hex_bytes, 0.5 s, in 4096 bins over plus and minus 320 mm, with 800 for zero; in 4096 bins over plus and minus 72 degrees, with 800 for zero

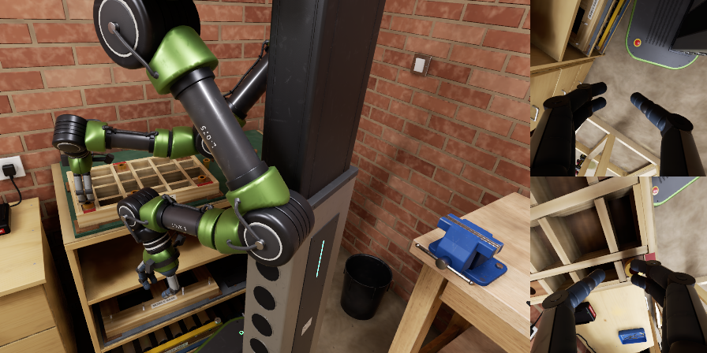R -483 571 841, -3 100 2, 37 3 -93, 34, tips 0 -27 145, 12 24 145, -12 24 145. L -223 679 602, -18 98 10, 85 21 -49, 32, tips 0 25 145, 12 -24 146, -12 -24 146. Base. Camera 1513, 3 49 87, 100 -7 0

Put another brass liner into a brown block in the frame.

7E37FE79C8068027FFB0180080080080080D80580081280B7FF800800800800800BE4800800800800800800800800800800800800
